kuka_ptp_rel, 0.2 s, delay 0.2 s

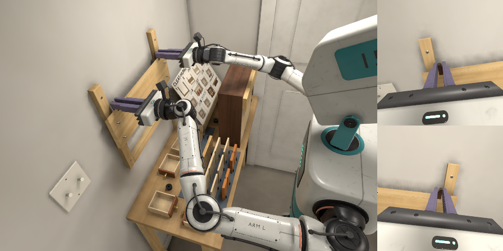R joints 89 44 -65 83 29 -45 51, 772 -277 537, 100 3 -6, 3 -100 -1, 15. L joints 93 13 -72 75 10 -68 67, 761 63 536, 100 5 -6, 5 -100 -1, 15. Torso joints 393. Base. Camera 224 528 1040, 35 -62 -70, -91 -40 -11

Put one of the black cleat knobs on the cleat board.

R: PTP_REL {A1 0.04, A2 0.11, A3 0.04, A4 0.25, A5 0.03, A6 -0.17, A7 0.03}
R: GRIP(40.8)
L: PTP_REL {A1 0.04, A2 0.10, A3 0.03, A4 0.27, A5 0.04, A6 -0.18, A7 -0.01}
L: GRIP(41.3)
